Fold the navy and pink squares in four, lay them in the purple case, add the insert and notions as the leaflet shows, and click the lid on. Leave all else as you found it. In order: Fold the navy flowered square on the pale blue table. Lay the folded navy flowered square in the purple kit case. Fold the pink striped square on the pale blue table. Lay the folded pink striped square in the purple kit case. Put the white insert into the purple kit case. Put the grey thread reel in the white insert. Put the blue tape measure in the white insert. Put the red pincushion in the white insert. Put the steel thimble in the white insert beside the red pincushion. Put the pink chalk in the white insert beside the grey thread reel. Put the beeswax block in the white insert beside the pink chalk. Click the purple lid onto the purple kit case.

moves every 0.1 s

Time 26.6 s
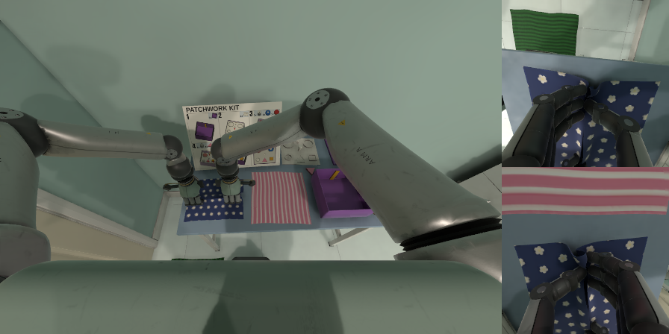C557 R478677326500600494506494400001t500493641i523509644m500511645r477510644e536559319 L441676325501600494494506600000t500506641i523493644m500491645r477492645e387559303 E500556

R502503499503500500500i500499500m500496499 L500502498503500501500i500502500m500504500
Ri500499500r500498500 L500502498502500500500t500496499
R502503499t500504499 Lm500505499
Ri500499500 L500503499t500495498r500502499
Li500501500
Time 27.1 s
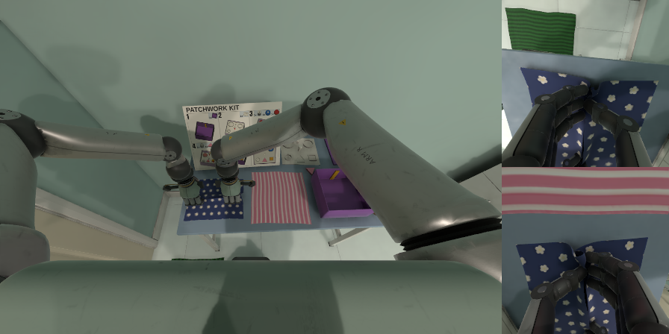C557 R478677326500600496507496400000t500494641i523508644m500511645r477508644e537559320 L441676325500600497494503600000t500506642i523495645m500491645r477495644e387559302 E500556

Ri500499500 Lm500505499
Rt500504499i500499500m500495500r500498500
hold
R501501499i500499500m500495499 L501501499t500494498
R500498499t500505498i500499500m500495499 L502498499r500502500
R500493499501500500500r500499500 L503493499501500500500i500501500
